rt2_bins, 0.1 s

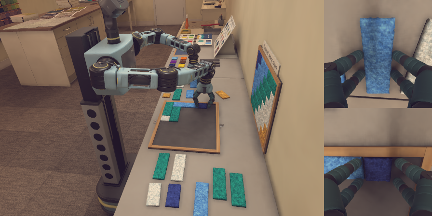R 492 68 26, -7 0 -100, 100 -1 -7, 51, tips 19 -33 131, 19 34 132, -19 34 131, -19 -34 131. L 417 373 15, 0 0 -100, -100 -9 0, 43, tips 19 29 131, 19 -30 131, -19 -30 131, -19 30 131. Base. Camera 516 -1057 711, -19 82 -53, 98 18 -7

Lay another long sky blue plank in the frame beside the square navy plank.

0 126 127 128 128 131 128 137 128 128 128 128 128 128 128 128 128 128 128 128 128 128 134 128 128 128 190 128 128 128 128 128 128 128 128 128 128 128 128 128 128 128
